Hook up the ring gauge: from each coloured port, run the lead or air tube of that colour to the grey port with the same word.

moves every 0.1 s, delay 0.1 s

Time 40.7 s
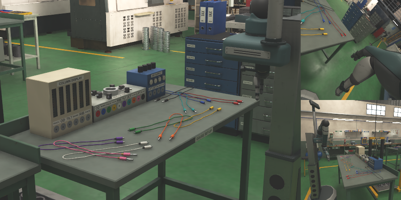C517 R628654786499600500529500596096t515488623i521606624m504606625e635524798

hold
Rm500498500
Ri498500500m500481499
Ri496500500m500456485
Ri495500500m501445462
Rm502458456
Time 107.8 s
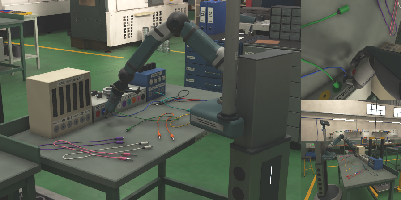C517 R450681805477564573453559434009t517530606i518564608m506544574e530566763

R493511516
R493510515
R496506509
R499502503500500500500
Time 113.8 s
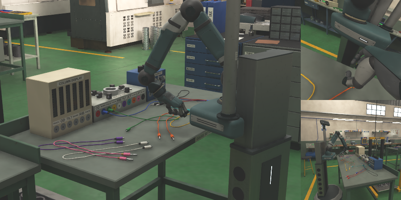C517 R533672759525592530577500436014t518526606i517568608m507544574e544551749

hold
B498500496
B495500489
B492500480
B488500471
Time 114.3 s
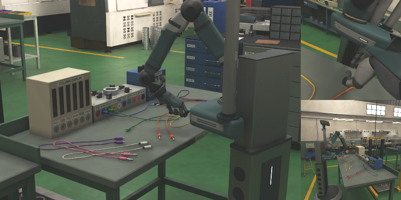C517 R534672759526592530576500435014t518526606i517568608m507544574e544551749

B485501463
B482501456
B479501450
B476501445
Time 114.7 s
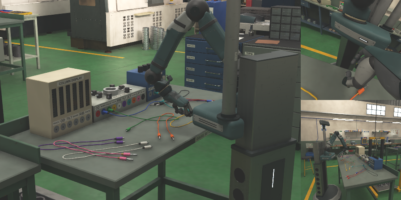C517 R541672761529592527569500428014t518526606i517568608m507544574e551551750

R501500500 B474501438
B472502432
B470502427
B468502425
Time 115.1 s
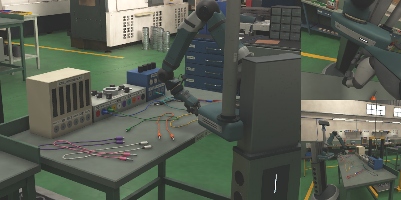C517 R555672762533592521554500416014t518526606i517568608m507544574e562551749

R500499500 B467502422
B466503419
B465503417
B465503418
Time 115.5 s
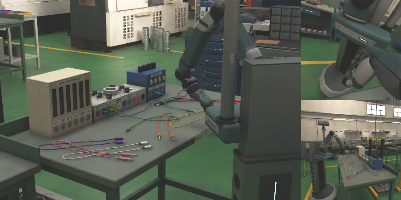C517 R573672760537592513533500406014t518526606i517568608m507544574e576551746

B465503419
B466503420
B467503421
B468503424
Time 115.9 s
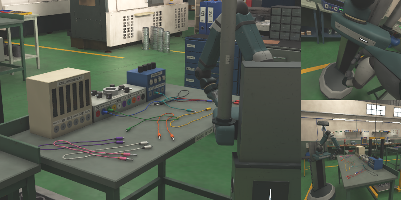C517 R590672753539592503508500400014t518526606i517568608m507544574e590551738

B469503429
B471502433
B474502438
B476502442
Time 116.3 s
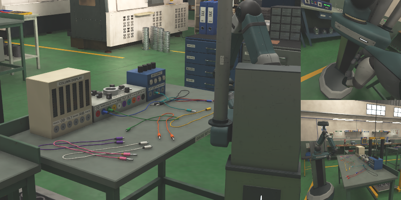C517 R603672743539592494486500401014t518526606i517568608m507544574e600551729

B478502449
B481502456
R499500500 B484501463
B488501470
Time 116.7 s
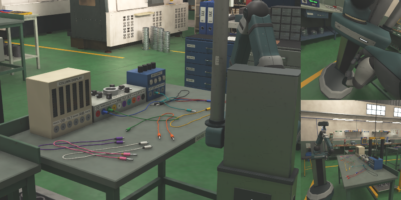C517 R611672734537592488470500404014t518526606i517568608m507544574e606551721

B491501477
B494501484
hold
B503501500
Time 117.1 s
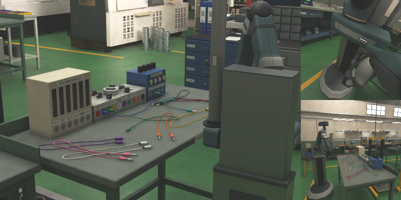C517 R614672730537592486464500407014t518526606i517568608m507544574e608551717

B510501506
B518501511
B526501515
B533501519
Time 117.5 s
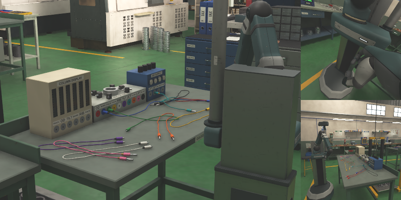C517 R614672734537592487467500406014t518526606i517568608m507544574e608551720

B539501524
B545502531
B551502536
B556502540
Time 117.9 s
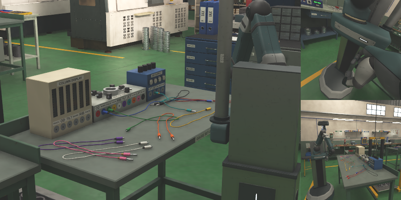C517 R615672749538592490475500403014t518526606i517568608m507544574e610551735

B561502544
R499500500 B564503548
R499500500 B567503550
B570503552
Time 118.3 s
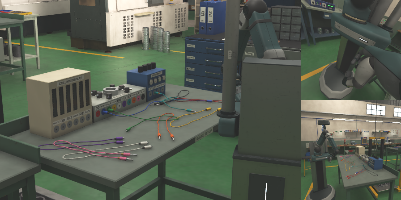C517 R614672772539592496489500401014t518526606i517568608m507544574e611551758

B571503553
B571503555
B571503555
B571503555
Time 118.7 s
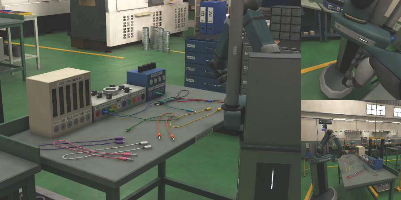C517 R608672800539592502506500400014t518526606i517568608m507544574e607551785

B569503554
B566503553
B562503549
B558503546
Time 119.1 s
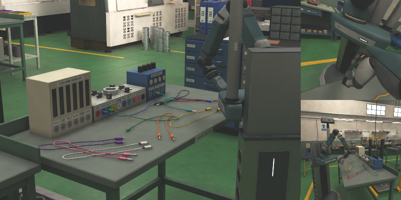C517 R598672826538592509522500403014t518526606i517568608m507544574e600551811

B554502542
B548502536
B542501532
B535501527
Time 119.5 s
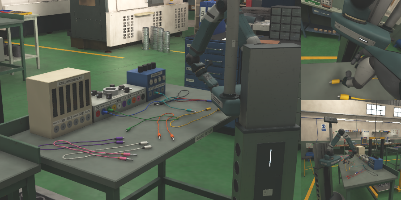C517 R587672844537592514535500406014t518526606i517568608m507544574e591551830

B528501522
B521501517
R501500499 B514501510
B506500504
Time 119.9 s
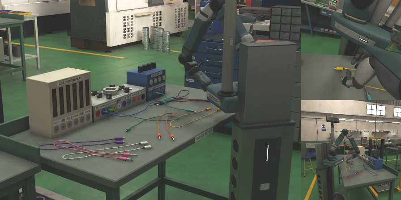C517 R580672854536592516541500409014t518526606i517568608m507544574e585551839

hold
hold
hold
hold
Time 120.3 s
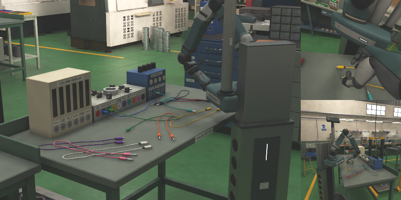C517 R580672855536592516542500409014t518526606i517568608m507544574e584551841

hold
hold
hold
hold
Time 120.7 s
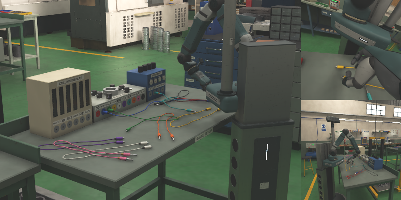C517 R579672855536592516542500409014t518526606i517568608m507544574e584551841

R498509496500498500500
R497518491500496500500
R496525491500495500500
R497528494
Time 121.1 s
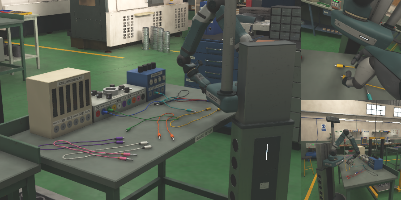C517 R578676853535592518545500411014t518526606i517568608m507544574e581553841

R499526497500498500500
R500521499
R501512500500500501500
R501504501
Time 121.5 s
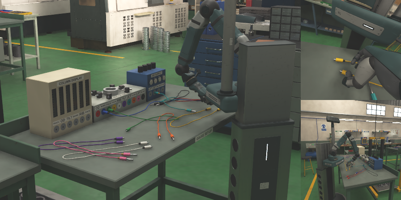C517 R578687851535592519548499412014t518526606i517568608m507544574e573560844

hold
hold
hold
hold
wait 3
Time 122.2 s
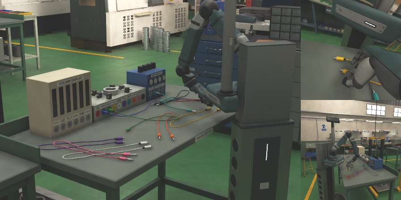C517 R578688851534592519548500412014t518526606i517568608m507544574e573560844

R500508500
R500517500
R500520500
R500517500
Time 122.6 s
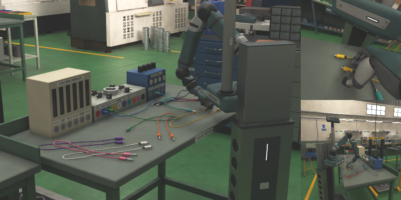C517 R578693851535592519548500412014t518526606i517568608m507544574e571563846

R501510500
hold
Rt499500501
hold
Rt499504501i500496501
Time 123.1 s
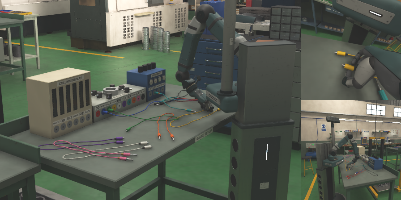C517 R578695851534592519548500412014t518527606i517568607m507544574e569566847

hold
Rt500504501i500496501
Ri500496501
Rt499502501i500496501
Rt499502501i500496501
